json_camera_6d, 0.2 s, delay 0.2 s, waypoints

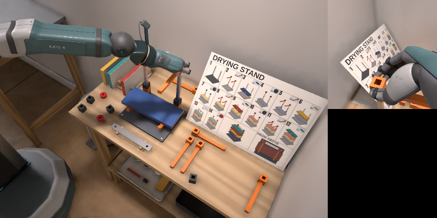R 59 -151 867, 39 -2 92, 83 45 -34, 20, tips 15 28 124, 24 63 126, 6 63 125. Base. Camera 874, 1 -61 -79
{"arm": {"position": [0.059, -0.151, 0.867], "rotation": [0.408, -0.893, -0.190, 0.825, 0.450, -0.341], "gripper": 0.020, "thumb": [0.015, 0.028, 0.124], "index": [0.024, 0.063, 0.126], "middle": [0.006, 0.063, 0.125]}, "base": [0.000, 0.000, 0.000]}

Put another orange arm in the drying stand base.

{"arm": {"position": [0.057, -0.136, 0.888], "rotation": [0.405, -0.892, -0.200, 0.824, 0.451, -0.343], "gripper": 0.005, "thumb": [0.018, 0.045, 0.119], "index": [0.023, 0.053, 0.123], "middle": [0.005, 0.054, 0.121]}, "base": [0.000, 0.000, 0.000]}
